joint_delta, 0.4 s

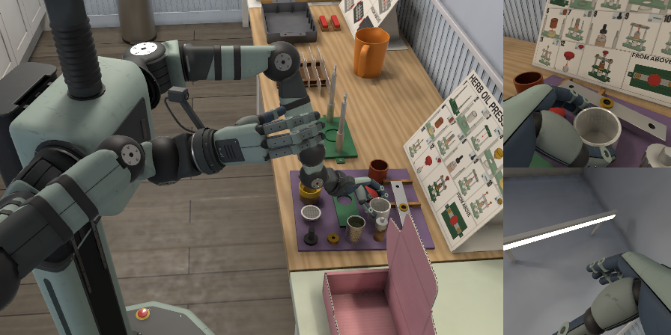R joints 143 61 73 141 36 62 31, 475 -136 604, 70 70 11, 61 -67 42, 81, tips 13 -10 103, 18 89 104, 3 90 105, -11 90 102. L joints 95 25 27 86 25 51 59, 624 295 51, 72 -27 -64, -35 -94 0, 47, tips 13 -9 105, 20 -69 105, 5 -69 105, -8 -34 51. Torso joints 785. Base. Camera 584 -730 1032, -21 73 -65, 96 27 -1

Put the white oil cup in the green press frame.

R501500500501502500502500 L572571511606576531531485t502476496i499513498m500512497r500499497 B500500500
